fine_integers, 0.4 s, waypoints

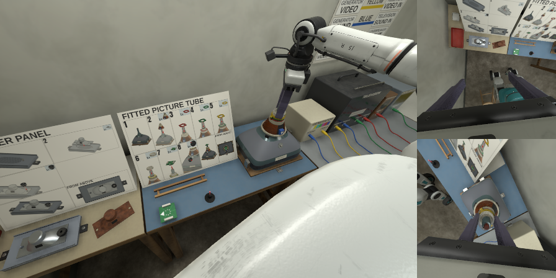R 400 -564 237, 0 0 -100, 59 -81 0, 43. L 364 242 545, 0 0 -100, 0 -100 0, 128. Base. Head -36 46. Camera 136 -47 620, 56 -40 -72, -58 -81 0
39969,-56371,23663,29823,9761,-13,4303,36384,24158,54526,31408,-27,-11,12800,0,0,0,-6222,8029

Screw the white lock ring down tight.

39970,-56361,23768,31088,4276,-24,3338,36361,24173,54510,31403,-16,-10,12800,-6,-1,-1,-6203,8025
